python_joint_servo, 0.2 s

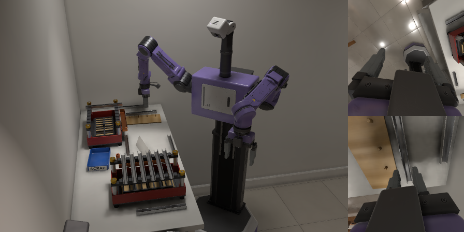R joints 154 30 -98 128 64 -45 -83, 6 -569 950, 1 0 -100, -76 -65 -1, 31. L joints 141 18 17 64 5 -97 36, 601 300 1162, 0 0 -100, 0 -100 0, 94. Torso joints 782. Base. Camera 1759 678 1975, -76 -45 -46, -50 86 -1
right.servo_j([2.694, 0.531, -1.705, 2.225, 1.123, -0.784, -1.442])
right.gripper.move(0.031)
left.servo_j([2.460, 0.313, 0.294, 1.116, 0.088, -1.699, 0.631])
left.gripper.move(0.094)
torso.move(0.782)
base.move(0.000, 0.000, 0.000)

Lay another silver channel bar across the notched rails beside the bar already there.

right.servo_j([2.686, 0.557, -1.691, 2.228, 1.157, -0.757, -1.483])
left.servo_j([2.461, 0.314, 0.293, 1.118, 0.086, -1.696, 0.630])
